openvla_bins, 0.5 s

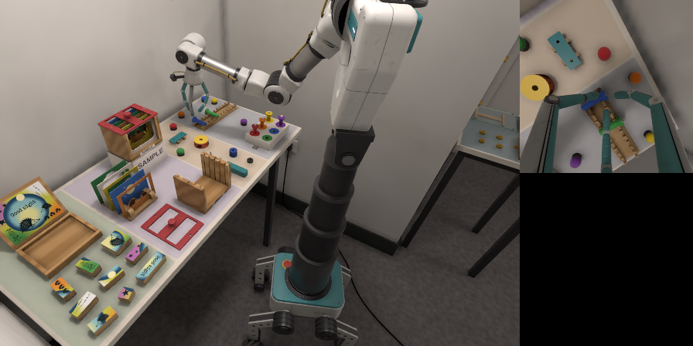R -289 -273 1352, -15 68 72, 7 -72 70, 36, tips 0 -24 199, 21 12 200, -21 13 199. Base. Camera 1595, 4 -74 -68

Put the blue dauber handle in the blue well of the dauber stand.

125 134 134 111 145 109 52 128 128 128 128 128 128 128 128 128 128 128 128
